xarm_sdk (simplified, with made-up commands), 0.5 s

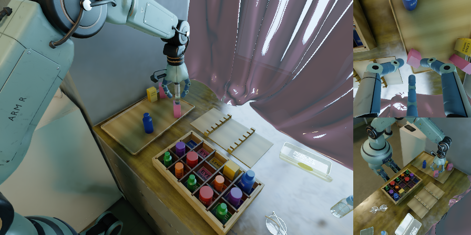R 571 63 112, -1 -1 -100, 73 69 -1, 41, tips 0 -29 147, 25 14 147, -25 14 147. Base. Camera 102 -340 573, 55 48 -68, 64 -77 -3
arm.set_servo_cartesian([570.9, 63.2, 111.8, -179.4, 0.1, 133.5])
arm.set_gripper_position(248)
arm.move_thumb(0.0, -28.7, 146.5)
arm.move_index(24.7, 14.2, 146.6)
arm.move_middle(-25.2, 14.2, 147.0)
base.move(0.0, 0.0, 0.0)

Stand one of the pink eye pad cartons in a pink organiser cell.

arm.set_servo_cartesian([573.5, 67.8, 104.1, -179.8, 0.0, 133.5])
arm.move_thumb(0.0, -28.8, 146.5)
arm.move_index(24.8, 14.2, 146.5)
arm.move_middle(-25.4, 14.1, 147.0)
base.move(-0.2, 0.0, 0.0)
